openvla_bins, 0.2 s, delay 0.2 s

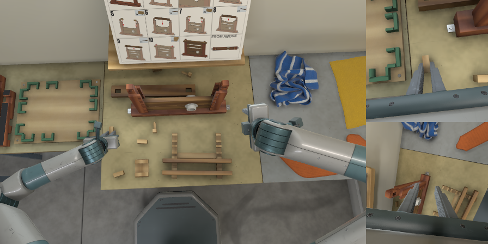R 218 -12 824, 3 -19 98, 12 98 18, 43. L -328 54 1108, -3 -20 98, 100 -6 2, 17. Base. Camera 1110, 0 -23 -97

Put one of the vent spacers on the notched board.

128 128 128 128 128 128 85 145 118 108 128 134 150 0 128 128 128
